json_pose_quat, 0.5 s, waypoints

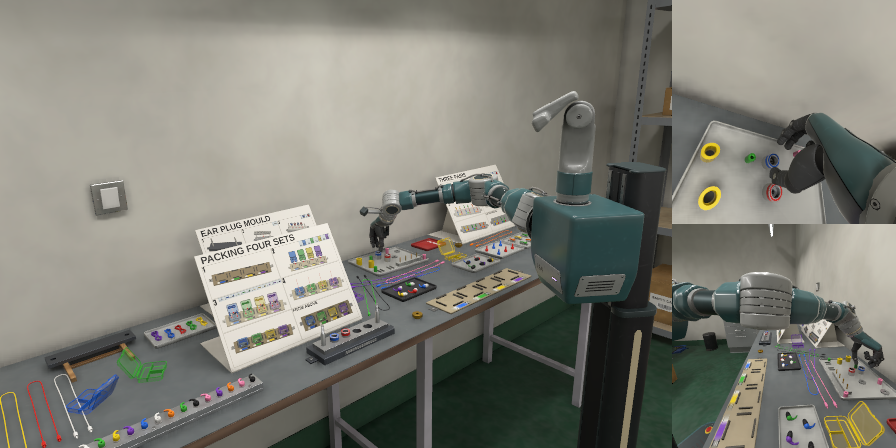R 429 -708 54, 1 0 -100, 25 -97 0, 36, tips 15 21 124, 24 72 125, 7 73 126, -10 40 66, -21 39 59. Base. Camera 640 1098 668, -3 -96 -27, -100 4 -5
{"arm": {"position": [0.429, -0.708, 0.054], "rotation": [0.001, -0.992, -0.128, -0.004], "gripper": 0.036, "thumb": [0.015, 0.021, 0.124], "index": [0.024, 0.072, 0.125], "middle": [0.007, 0.073, 0.126], "ring": [-0.010, 0.040, 0.066], "little": [-0.021, 0.039, 0.059]}, "base": [0.000, 0.000, 0.000]}

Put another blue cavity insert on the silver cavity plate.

{"arm": {"position": [0.429, -0.704, 0.031], "middle": [0.007, 0.072, 0.126]}}
